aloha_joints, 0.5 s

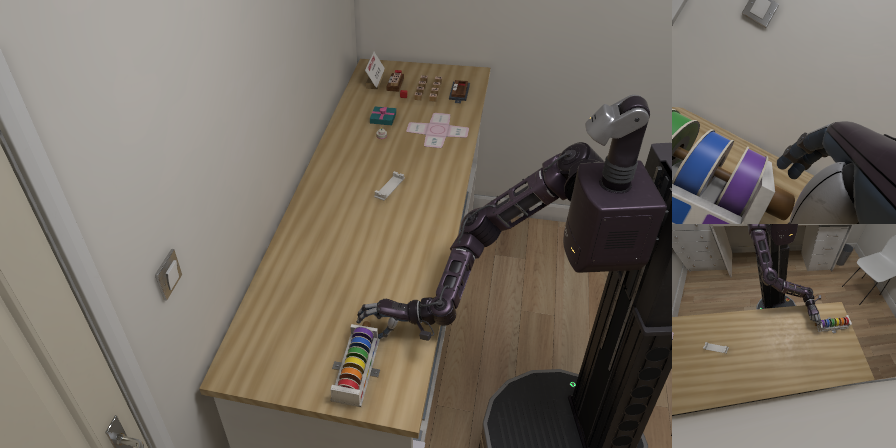R joints 48 8 -85 69 -32 -71 117, 617 23 863, 67 5 -74, 71 -31 63, 60, tips 13 1 104, 20 74 106, 5 74 105, -8 34 56, -18 33 51. Torso joints 716. Base. Camera 614 1178 2271, 4 -74 -67, -100 0 -7
[0.832, 0.147, -1.491, 1.206, -0.550, -1.240, 2.049, 0.75, 0.013, 0.001, 0.104, 0.020, 0.074, 0.106, 0.005, 0.074, 0.105, -0.008, 0.034, 0.056, -0.018, 0.033, 0.051, 0.716, 0.000, 0.000, 0.000]

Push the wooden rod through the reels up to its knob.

[0.765, 0.372, -1.190, 1.637, -0.300, -1.292, 1.661, 0.72, 0.013, 0.004, 0.105, 0.019, 0.075, 0.106, 0.005, 0.074, 0.105, -0.008, 0.034, 0.056, -0.018, 0.033, 0.051, 0.717, 0.000, 0.000, 0.000]
